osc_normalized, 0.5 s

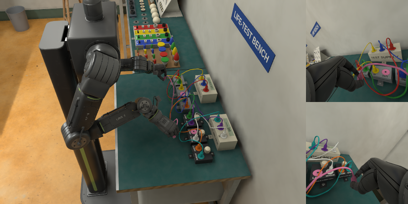R 336 -197 129, 34 4 -94, 66 -72 21, 3, tips 14 28 104, 14 49 105, 6 38 52, -8 36 47, -18 35 43. L 346 186 131, 34 -5 -94, -66 -72 -21, 3, tips 13 -28 105, 13 -49 105, 6 -38 53, -8 -35 47, -18 -35 43. Base. Camera 157 -894 1050, 8 70 -71, 99 -12 0

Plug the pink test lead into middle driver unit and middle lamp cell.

[0.277, 0.232, 0.069, 0.366, -0.253, -0.353, 1.00, -0.006, -0.064, 0.034, -0.011, 0.063, 0.038, 0.000, 0.000, 0.000, 0.001, 0.008, -0.008, 0.000, 0.000, 0.000, 0.328, -0.102, 0.037, -0.375, -0.241, 0.352, 1.00, 0.000, 0.000, 0.000, 0.001, -0.006, 0.006, 0.000, 0.000, 0.000, 0.000, 0.000, 0.000, 0.000, 0.000, 0.000, 0.000, 0.000, 0.000]
